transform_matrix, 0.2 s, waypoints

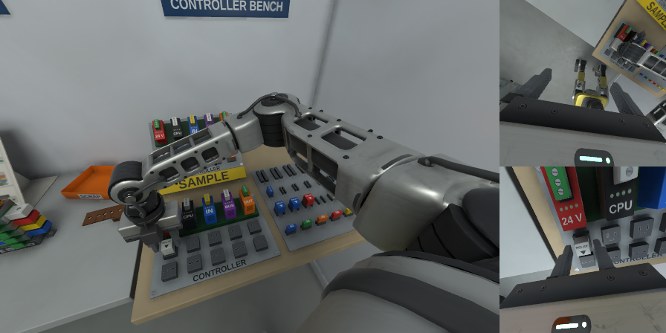R 415 -14 48, 0 0 -100, -31 -95 0, 40. L 365 174 472, 0 0 -100, 0 -100 0, 110. Base. Head -36 38. Camera 110 -50 472, 64 -46 -62, -58 -81 0
right matrix: 0.950 -0.312 0.001 0.415 -0.312 -0.950 -0.001 -0.014 0.001 0.001 -1.000 0.048; gripper: 0.040
left matrix: 1.000 0.000 0.000 0.365 0.000 -1.000 0.000 0.174 0.000 0.000 -1.000 0.472; gripper: 0.110
base: 0.000 0.000 0.000
head: -0.623 0.671

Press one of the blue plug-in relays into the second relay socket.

right matrix: 0.951 -0.311 -0.002 0.413 -0.311 -0.951 -0.003 -0.024 -0.001 0.003 -1.000 0.078
left matrix: 1.000 0.000 0.000 0.364 0.000 -1.000 0.000 0.174 0.000 0.000 -1.000 0.472
